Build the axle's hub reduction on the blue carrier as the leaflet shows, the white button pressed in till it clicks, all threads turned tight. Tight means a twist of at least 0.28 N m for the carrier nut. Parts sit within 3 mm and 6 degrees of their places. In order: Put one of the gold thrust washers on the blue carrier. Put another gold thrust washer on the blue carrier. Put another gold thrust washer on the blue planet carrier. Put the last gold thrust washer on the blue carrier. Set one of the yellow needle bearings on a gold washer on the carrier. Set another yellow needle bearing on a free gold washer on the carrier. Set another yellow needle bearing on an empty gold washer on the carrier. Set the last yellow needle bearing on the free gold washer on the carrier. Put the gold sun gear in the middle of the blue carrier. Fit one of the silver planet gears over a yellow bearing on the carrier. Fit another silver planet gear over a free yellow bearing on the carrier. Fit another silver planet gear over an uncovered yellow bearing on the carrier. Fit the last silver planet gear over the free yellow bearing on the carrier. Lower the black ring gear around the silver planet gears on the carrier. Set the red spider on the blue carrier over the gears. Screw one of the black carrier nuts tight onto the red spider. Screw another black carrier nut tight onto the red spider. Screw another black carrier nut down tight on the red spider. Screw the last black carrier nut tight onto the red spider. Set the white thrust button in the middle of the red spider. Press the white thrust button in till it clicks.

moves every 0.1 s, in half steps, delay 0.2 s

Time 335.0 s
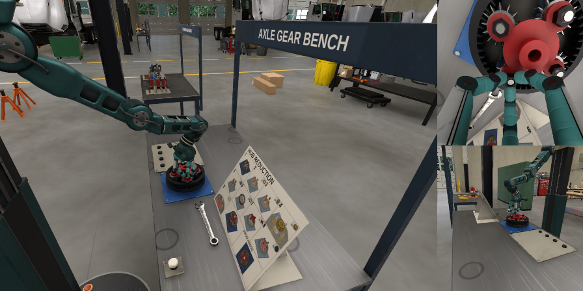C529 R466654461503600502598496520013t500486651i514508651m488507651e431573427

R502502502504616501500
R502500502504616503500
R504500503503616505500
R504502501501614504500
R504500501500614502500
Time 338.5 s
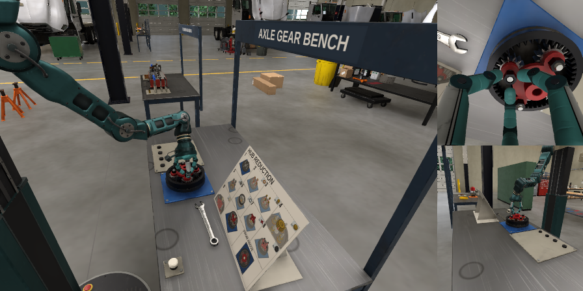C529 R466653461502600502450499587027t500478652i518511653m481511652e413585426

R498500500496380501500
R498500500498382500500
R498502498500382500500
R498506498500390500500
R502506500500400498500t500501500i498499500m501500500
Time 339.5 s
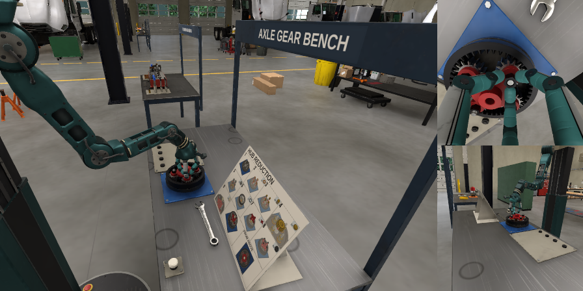C529 R466654461500600500415500448019t500482652i515509653m484509653e401596408

R500500500t500501500i498499499m501499499
Rt500506497i489494494m510494495
Rt500514492i479488487m520488488
Rt500520488i472484480m527484481
Rt500518490i474485482m525486484
Rt500513493i480489488m518490489
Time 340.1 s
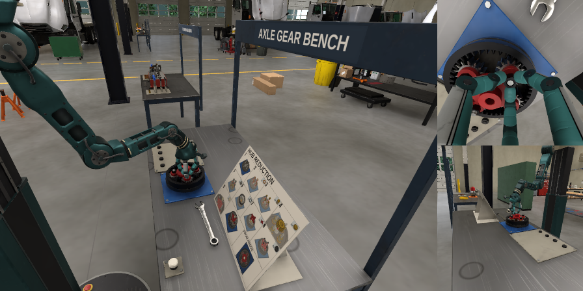C529 R466654461500600500415500448014t500485652i513507653m486508652e401596408

Rt500512494
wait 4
R498498500
R498496500
hold
hold
R498498500500540500500
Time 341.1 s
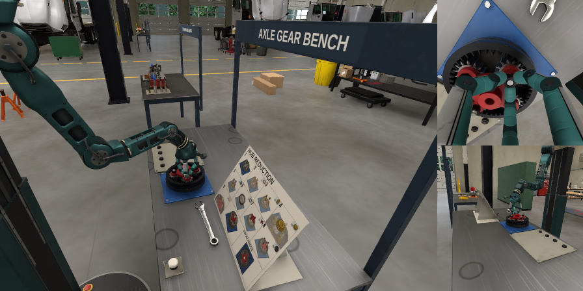C529 R466654461500600500415500448014t500485652i513507652m486508652e401596408

R498498500500582500500
R498498500500604500500t500515492i479488486m520489488
R498498500500612498500t500517491i476487484m522487486
R498498500502616498500t500519489i474485481m525486483
R500498502503618496500
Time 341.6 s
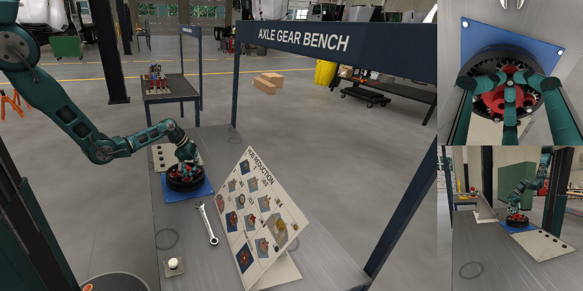C529 R466654461500600500401500514014t500485652i513507652m486508652e403593415

R500498502502618498500
R500498502504618499500
R502498502504616499500
R502498502502616500500
R502498502504616503500
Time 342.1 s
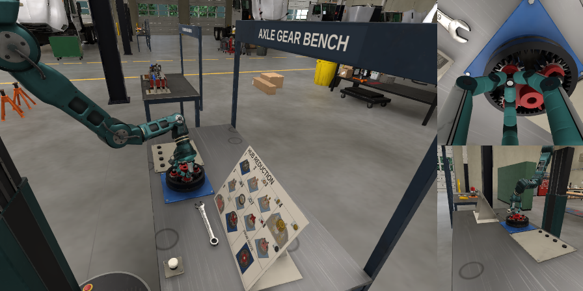C529 R466654461503600503465498594013t500485651i512507652m486508652e414584427

R504498501503616505500
R504498501503618505500
R502496500504618503500
R502496500505616503500
R504498499505616503500
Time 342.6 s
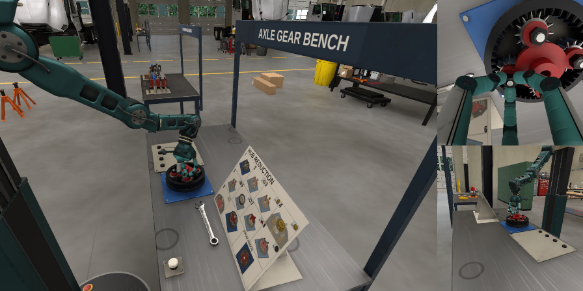C529 R465654461504600503566496575013t500486651i512507652m486508652e429570433

R504498499503618505500
R502498498503618505500
R502498498505618503500
R502498498505616503500
R502498498505616503500
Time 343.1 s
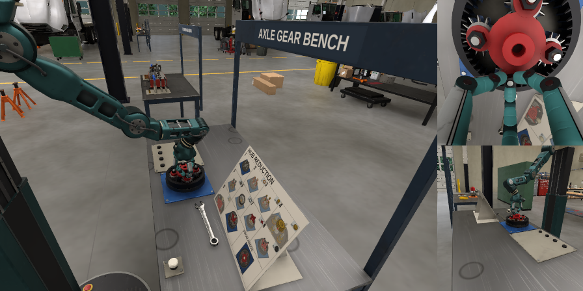C529 R466654461504600502597497478013t500485651i512507652m486508652e427579421

R502498498503618505500
R500498498501618504500
R500498498499618504500
R500498498499616504500
R498498498502616502500
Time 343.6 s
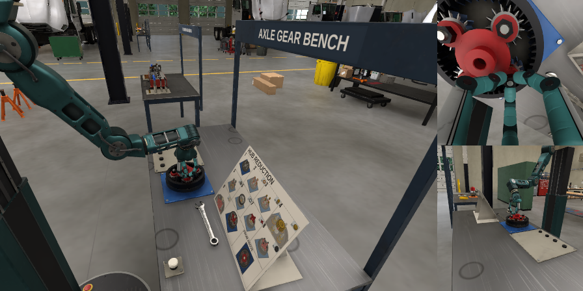C529 R466654461501600500527499404013t500485651i512507652m486508652e414591410

R498498498500612498500
R498498498500606498500
R498496500500584498500t500511495i485491491m515492492
R498496500500544498500t500501499i498499499m502499499
Rt500499500i501500500m499500500
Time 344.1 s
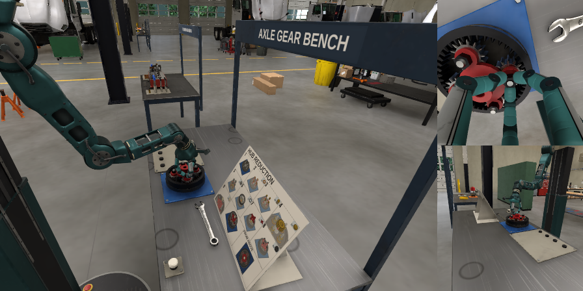C529 R466654461499600500437499423014t500485651i513507652m486508652e403596407

Rt500499500i501500500m499501500
Rt500499499i501501499m499501499
Rt500498499i501501499m498501499
Rt500497499i502501499m497501499
Rm498501500
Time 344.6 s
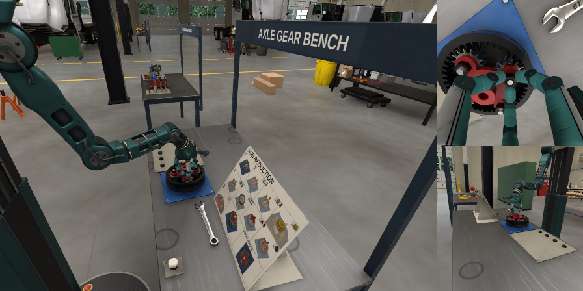C529 R466654461500600500433500426019t500483652i515509653m484509652e402596407

R500498500500490500500t500499500i502501500
R500492500500468500500t500499501i503501500
R500490498500442500500t500499501m499501501
R500496498500414500500
R502500498500396500500t500499501
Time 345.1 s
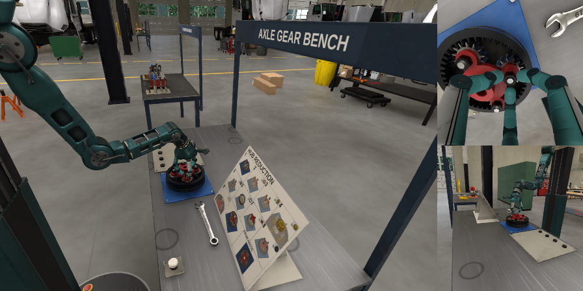C529 R466652461500600500451500413025t500479652i518510652m482510652e403595407

R504500501502386498500
R502500500502382498500
R502498500501380496500
R502498500501380496500
R500500502498382498500
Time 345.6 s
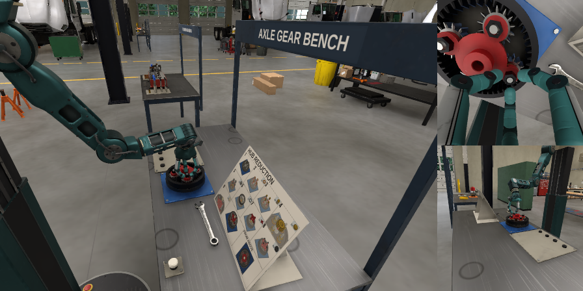C529 R466653461502600501541500409027t500478653i519511652m481511652e414591410

R500500502498380498500
R500498500498380498500
R500498500496380497500
R500500502496382497500
R500498502496382497500
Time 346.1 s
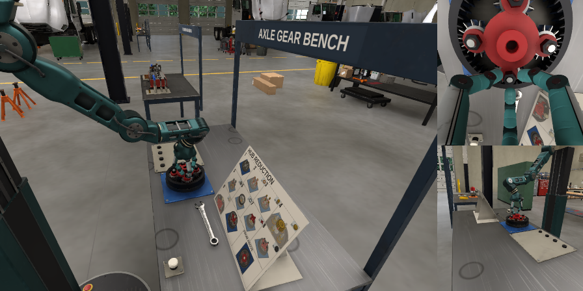C529 R466653461503600503600496508027t500478653i519511652m481511652e430575424

R498498502496380497500
R498500502495380497500
R500500502495380497500
R500500500496380497500
R498500500496382497500
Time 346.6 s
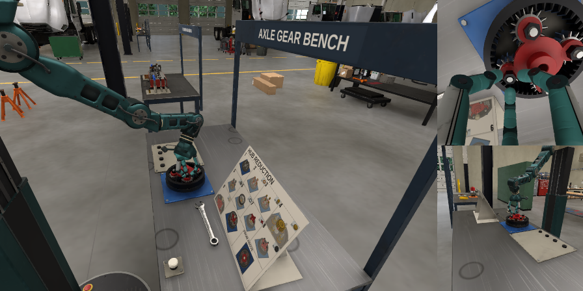C529 R466652461503600503536497593027t500478653i519511652m481511652e425573433

R498502498496382497500
R498502498496380497500
R498500500496380499500
R498500500496380501500
R500500500496380501500
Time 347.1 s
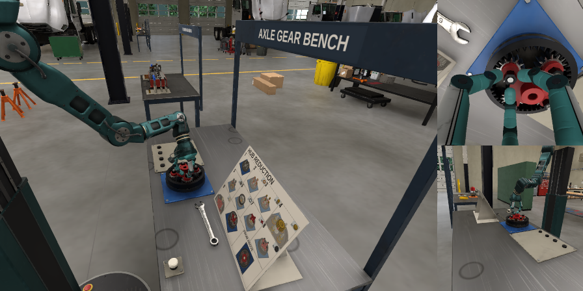C529 R466652461501600502433499574027t500478653i519511652m481511652e410587424

R500500498498380500500
R498502498500382500500
R498506498500388500500
R502506498500398500500t500503500i499500501m502499500
R502506500500436498500t500505500i497498501m504498500
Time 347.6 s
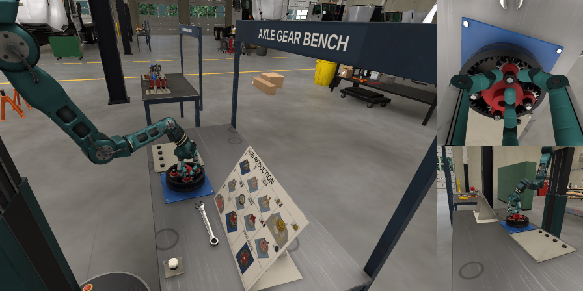C529 R466653461499600500401499484027t500478653i519511652m482511652e402594413

R502506500500476498500t500505500i496498500
Rt500505500i495497500m504498500
Rt500501500i495497500m501500500
Rt500504498i495497497m505497497
R498502498t500512494i485491491m516491491
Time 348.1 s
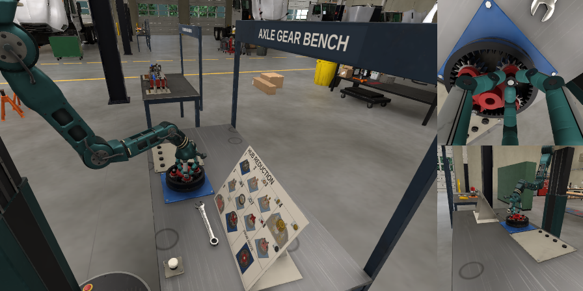C529 R466654461501600500415500448019t500483653i516509654m484509653e401596408

R498502498500504502500t500516491i481489487m520488487
R498500500500536502500i482490489m519489489
R498500500500576500500t500517491i480489488m521488487
R498500500500600500500t500518490i479488486m522487486
R498500500500610500500t500520489i476486484m524486484
R500500500500616498500i477487484
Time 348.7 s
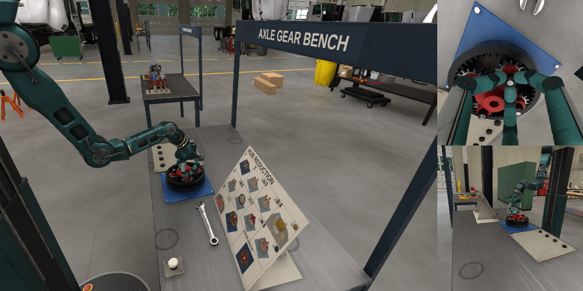C529 R466654461500600500404500473015t500485652i514508651m486508651e401595410

R500500500503618496500t500521488m523486484
R502500500503618496500i478487485m523486484
R502500500502616498500
R502500500504616501500
R502500500505614503500
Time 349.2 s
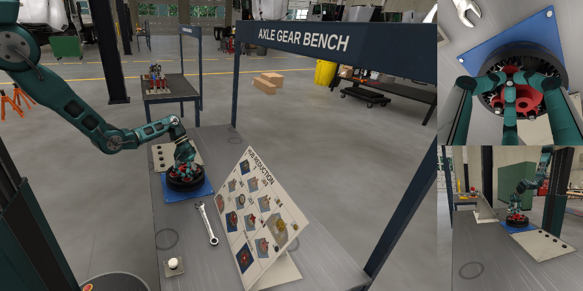C529 R466654461503600503437500577014t500485652i513507651m487508651e411586425

R502500500505616503500
R502500500503616505500i478487485m523485484
R502500500503616505500m523485484
R502498500505616505500m523485484
R502500498507616504500m523485484
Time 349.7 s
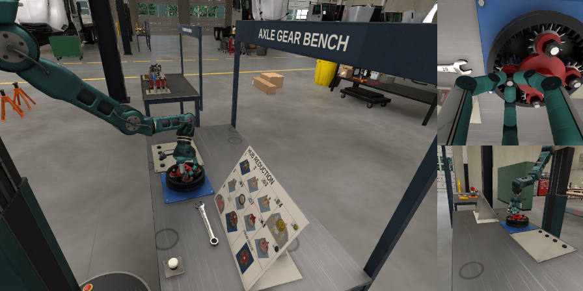C529 R466654461504600502537496593014t500485652i513507651m487508651e426572433

R504502499505618503500i479487485m524484482
R504500499503618505500m524484483
R504500499505616503500i478487485m523484483
R502500498508616502500m523484483
R502500498508616502500m523484483
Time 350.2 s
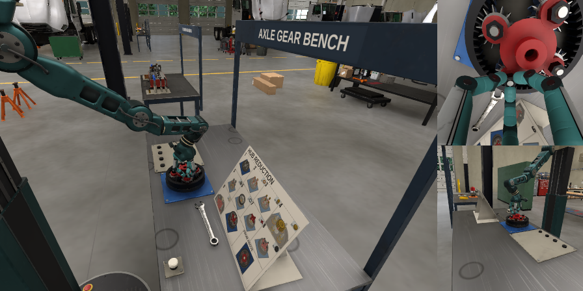C529 R466654461504600502597496522014t500485651i513507651m486508651e431572427

R502500498505618503500m523484483
R502500498503618505500m523484483
R502500498503616505500m523484483
R500500498501616504500m523484483
R500500498502618502500m523484483
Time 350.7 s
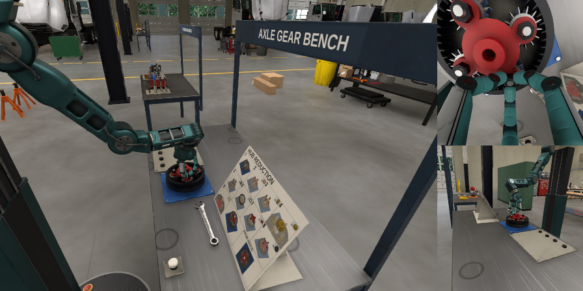C529 R466654461502600500558499418013t500485651i513507651m487508651e417589412

R500500498500618500500m523484483
R498500498500612500500i479487485m523484483
R498500498502606498500i479487485m523483483
R498498500503586496500t500512494i487492492m514489491
R498498500501548496500t500502499i498498499m503498499
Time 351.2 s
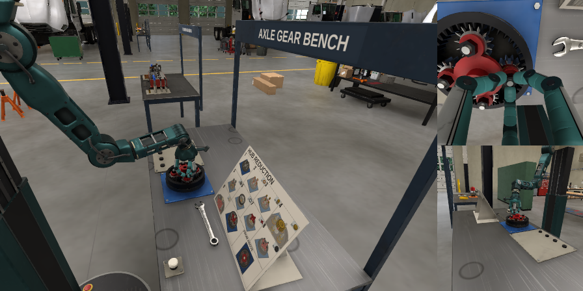C529 R466654461499600499458498409013t500485651i512507651m487508651e404595407

Rt500499500i501500500m499500500
R500498500t500499500i501501500m499501500
Rt500499500i501501500m499501500
Rt500498499i502501499m498501499
Rt500498499
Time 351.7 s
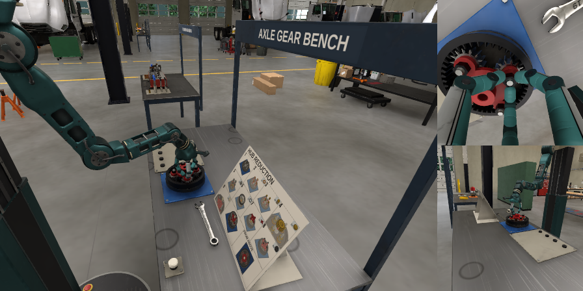C529 R466654461500600499432500426020t500482652i515509652m484509652e402596407

Ri501501500m499501500
R500496500502492500500i502501501m499501501
R500490500502470500500t500498501i502501501m498501501
R500490500500442500500i502501501
R502494500500414500500
R502498498500394500500
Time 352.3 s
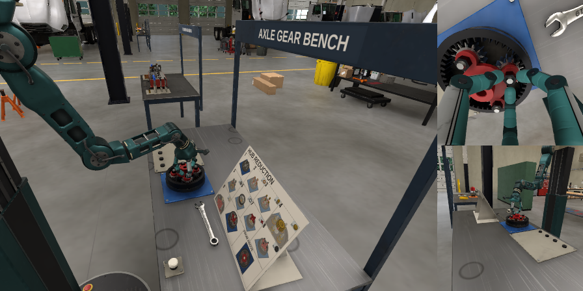C529 R466653461500600500445500417024t500480652i517510652m482510652e402596407

R502498498500384498500
R502500500501380496500t500499500
R502500500503380496500
R502498500500380498500
R502498502498380498500
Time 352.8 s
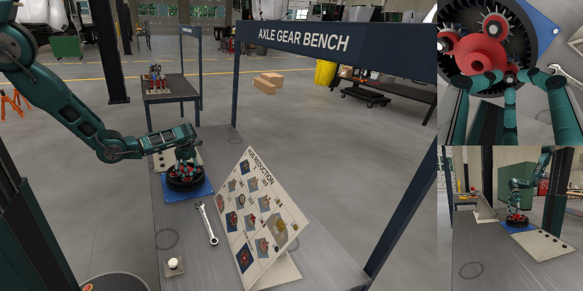C529 R466653461502600501551500414026t500478652i518510652m482511652e417589411

R500500502498380498500
R500500500498380498500
R500498502496380497500
R500498502496382497500
R498500502496382497500
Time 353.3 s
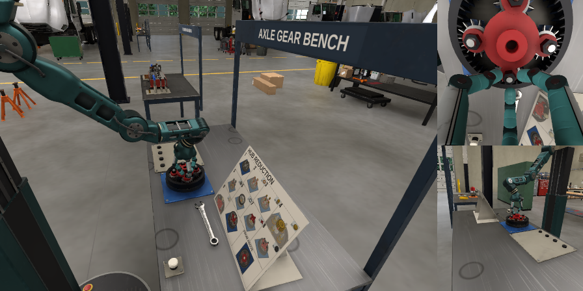C529 R466653461503600502600497508026t500478652i518510652m482511652e430575425

R498500502496382497500
R498500502496380497500
R500498500496380497500
R500500500495380497500i501501500
R500500500497380495500
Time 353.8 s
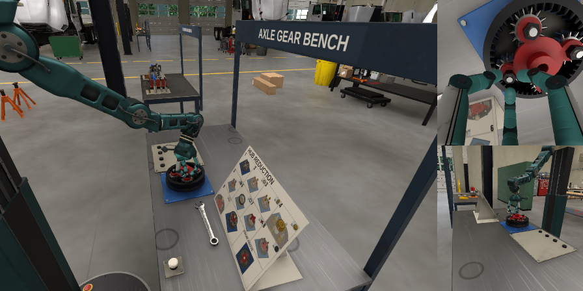C529 R466652461502600503537496593026t500478652i518510652m482511652e425573433

R498502500496380497500
R498502498496382497500
R498500500496382499500
R498500498496380501500
R498500498496380501500
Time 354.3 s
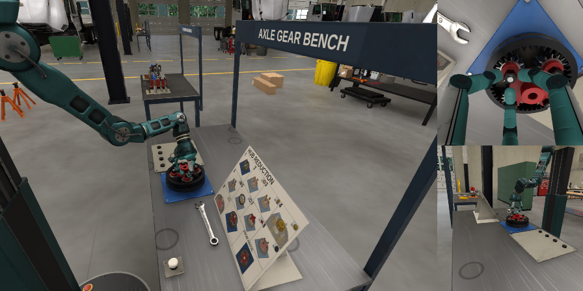C529 R466652461501600502433499574027t500478652i519511652m481511652e410587424

R500500498498380500500
R500502500500382500500
R500506498500388500500
R500506498500398498500t500502500i498499500m501499500
R502508500500436498500t500504500i496498500m503498500
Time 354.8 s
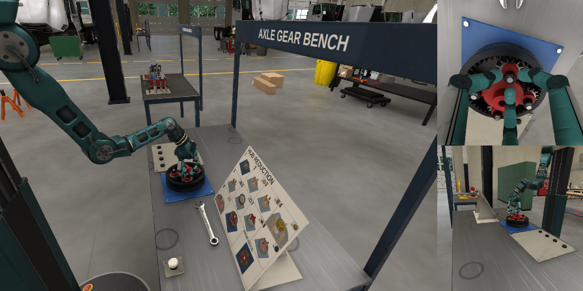C529 R466653461499600500403499474027t500478652i519511652m482511652e402595411

R502508500500476500500t500504500
R500506500t500504500i496498500m504498500
Rt500504500i496498500m499500500
Rt500502500i501500500
Rt500506497i491495495m509495495
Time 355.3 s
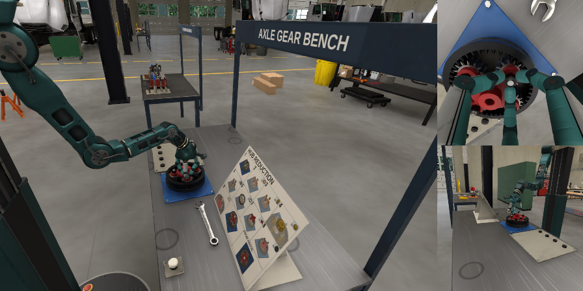C529 R466654461500600500415500448020t500483653i516509653m484509652e401596408

R498502500500504500500t500513493i482490489m518490490
R498502500500536500500t500516491i479488487m521488488
R498500500500576500500t500520489i475485483m525486484
R498500500500600500500t500523487i471483479m528484480
R500500500500612500500t500526484i469482475m531482476
R500502500502616498500t500529480i467481471m533481472
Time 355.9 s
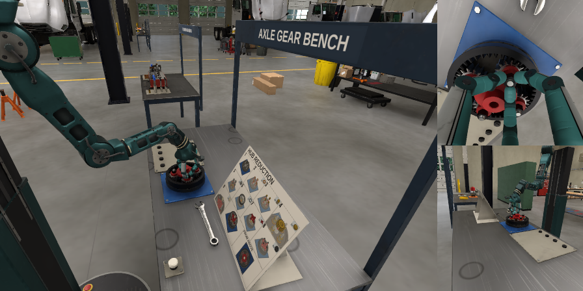C529 R466654461500600500402500482014t500484651i513508651m487508651e402595412

R502502502503618496500t500532477i466480468m535480469
R502510500502618498500t500524482
R502510500502618500500i467481469m533481469
R502508500504616501500
R504510501504616503500
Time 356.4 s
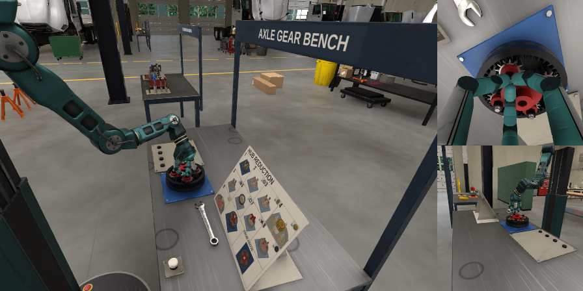C529 R465653461502600503428499570006t500490649i510506649m490506649e408589422

R504510501503616505500
R504508501503616505500
R502508498505616505500
R502508498505616505500
R502508498505618505500
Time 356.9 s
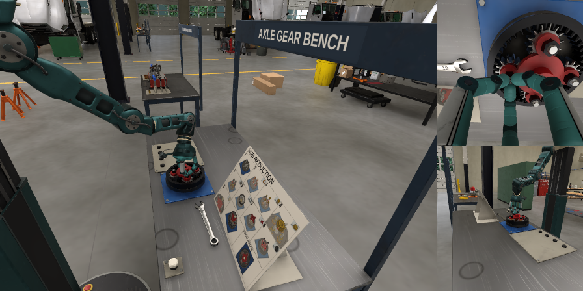C529 R466653461504600503537496593006t500490648i510506649m490506650e426572433

R502508498505618505500
R502510498507616504500
R502510498507616504500
R500510498507616504500
R500510498507616505500
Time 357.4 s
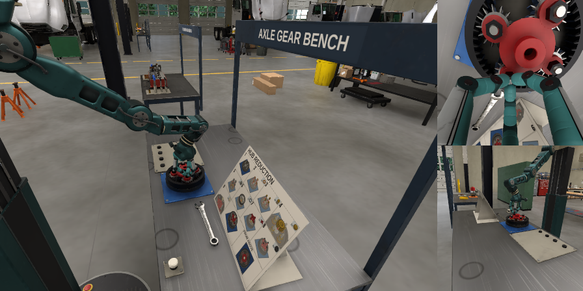C529 R466654461505600503599495512006t500490648i510506650m490506649e429576424

R500510500505618505500
R500510500503618507500
R500510500503616507500
R500510500501616506500
R500510500501616504500
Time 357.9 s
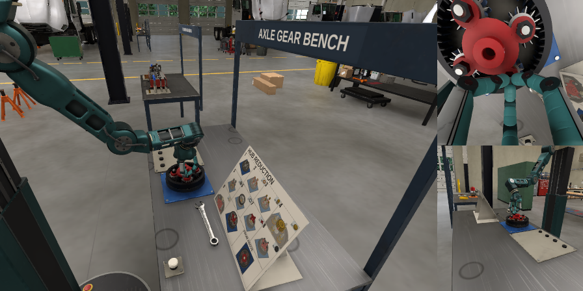C529 R466654461503600501566499425006t500490648i510506650m490506649e420587414

R500510500502616502500
R500510500502612502500
R500510500502608500500
R500508500502588500500t500523484i469482471m532482471
R500508502500548500500t500513493i480488485m521488485
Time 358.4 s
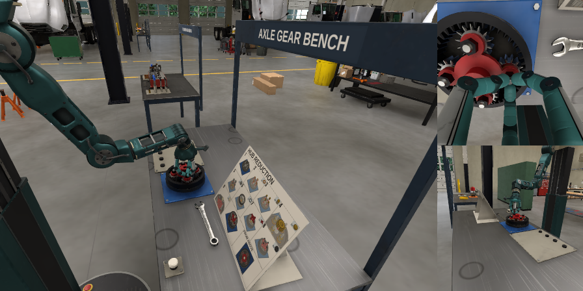C529 R466654461500600500458499409006t500490648i510506650m490506649e404595407

Rt500497501i499499498m502499498
Rt500488504i509505503m492505503
R502506500t500486504i510506503m490506503
Rt500485505i512507504m489506504
Ri506503502m494503502
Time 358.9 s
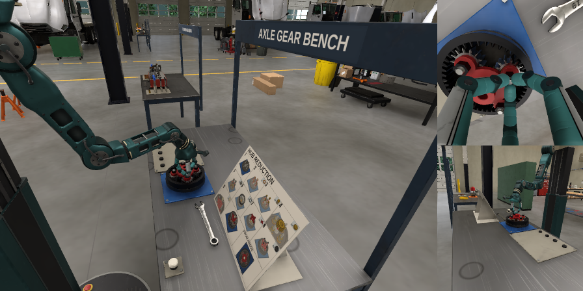C529 R466654461500600500432500426012t500487649i513507650m487507650e402596407

R500500500t500499500i501501500m499501500
R500496500502490498500t500502500m501499500
R500488500502470498500
R500486500500444500500t500502500i499499500
R500492500498416500500
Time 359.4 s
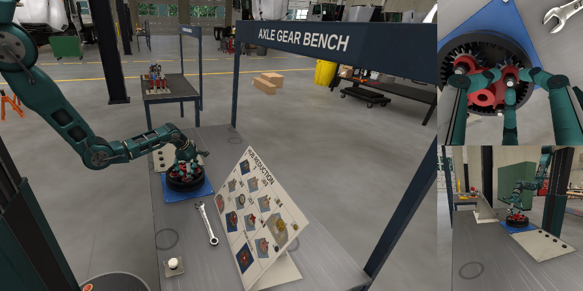C529 R466654461500600500434500424031t500476653i520512653m480512653e402596407

R500498500500400500500
R502500500502394500500
R502500498502390498500
R502500500501392496500
R502500500501392496500
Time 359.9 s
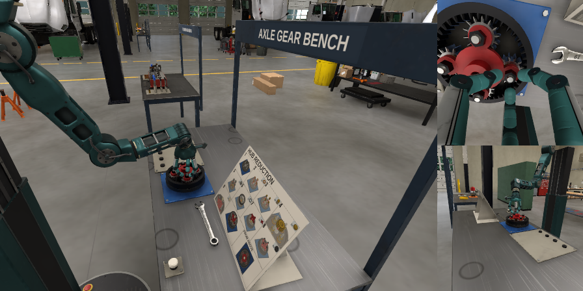C529 R466653461500600500505500400028t500478653i519511653m481511653e410593408

R500498500501392496500
R500498500498392498500
R502500502496392497500
R502500502496392497500
R500500502498392498500
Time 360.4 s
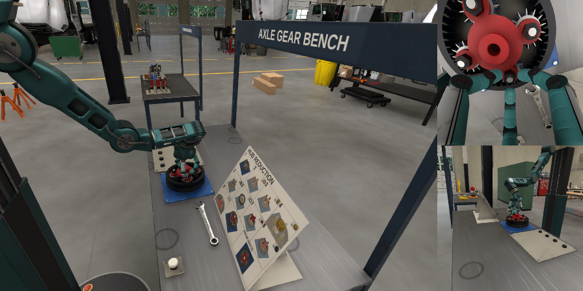C529 R466652461503600502587498451028t500478653i519511653m481511653e424583417

R500498500498392500500
R498498500496392499500
R498500502496392497500
R498500502496392497500
R500500500496392497500
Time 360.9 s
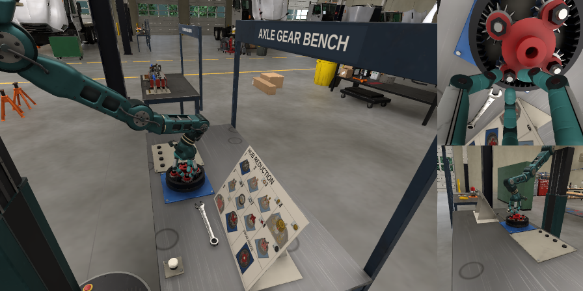C529 R466652461502600503583497556028t500478653i519511653m481511653e431569432

R500500500496392497500
R500502500497392495500
R498506500497392495500
R496510497497408495500
R498510498499450496500
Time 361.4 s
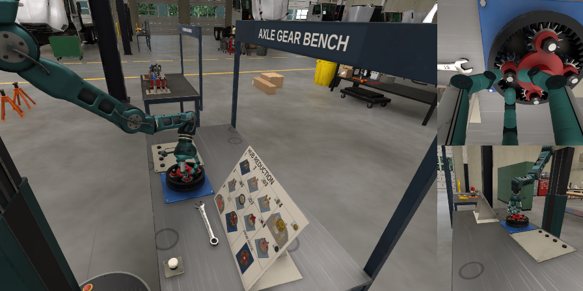C529 R466653461503600503496497600028t500478653i519511652m481511653e418580430

R500510500t500505500i496498500m504498500
Rt500506500m505497500
Rt500506500i496497500
Rt500506500i495497500m505497500
Rt500501500i499500500m505497500
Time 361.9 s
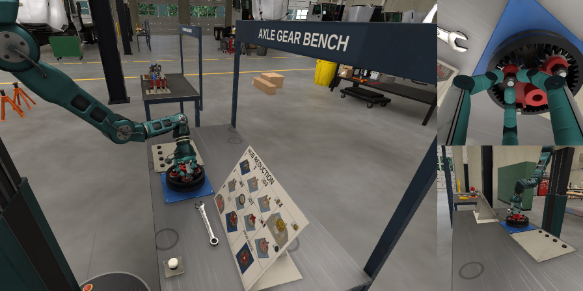C529 R466655461504600503465499594020t500483653i516509653m484509653e414584428

hold
Rt500512494i486492492m513492492
Rt500524486i472484480m526485480
Rt500527484i468481476m530483475
Ri469482477
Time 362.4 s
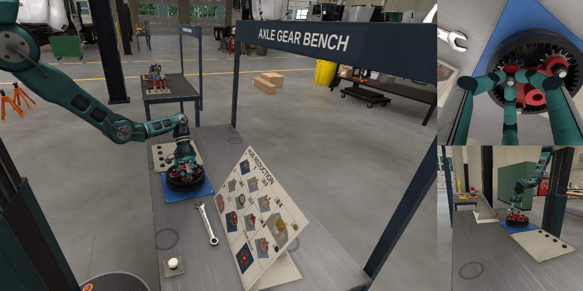C529 R466655461504600503465499594014t500485653i514508652m488507653e414584428

Rm529483477
hold
hold
R500500500502534500500
R500500500504570503500
R500500500504586503500
